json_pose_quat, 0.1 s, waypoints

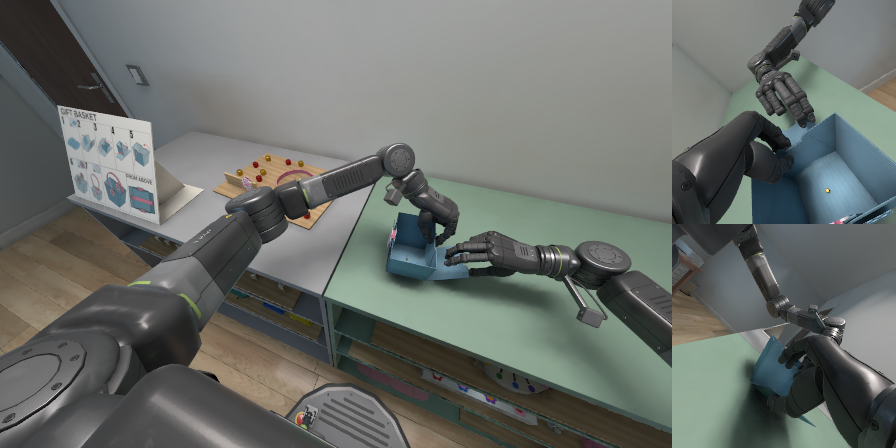R 453 -117 70, 2 69 -73, -18 72 67, 50, tips 15 13 124, 24 78 125, 7 78 125, -10 40 66, -22 39 59. L 504 -60 79, -9 -17 -98, -1 99 -17, 0, tips 15 -37 123, 22 -50 124, 5 -49 124, -10 -43 56, -22 -42 51. Base. Head 22 44. Camera 95 28 509, 63 27 -73, 37 -93 -2
{"right": {"position": [0.453, -0.117, 0.070], "rotation": [0.043, -0.079, 0.925, 0.368], "gripper": 0.050, "thumb": [0.015, 0.013, 0.124], "index": [0.024, 0.078, 0.125], "middle": [0.007, 0.078, 0.125], "ring": [-0.010, 0.040, 0.066], "little": [-0.022, 0.039, 0.059]}, "left": {"position": [0.504, -0.060, 0.079], "rotation": [0.044, 0.002, -0.995, 0.087], "gripper": 0.000, "thumb": [0.015, -0.037, 0.123], "index": [0.022, -0.050, 0.124], "middle": [0.005, -0.049, 0.124], "ring": [-0.010, -0.043, 0.056], "little": [-0.022, -0.042, 0.051]}, "base": [0.000, 0.000, 0.000], "head": [0.378, 0.764]}

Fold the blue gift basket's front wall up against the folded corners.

{"right": {"position": [0.442, -0.101, 0.090], "rotation": [0.080, -0.099, 0.897, 0.422], "index": [0.024, 0.079, 0.125], "ring": [-0.010, 0.041, 0.065], "little": [-0.021, 0.039, 0.060]}, "left": {"position": [0.504, -0.058, 0.078], "rotation": [0.043, 0.002, -0.995, 0.087], "thumb": [0.018, -0.059, 0.114], "index": [0.020, -0.040, 0.120], "middle": [0.005, -0.038, 0.118], "ring": [-0.010, -0.042, 0.056]}, "head": [0.373, 0.764]}
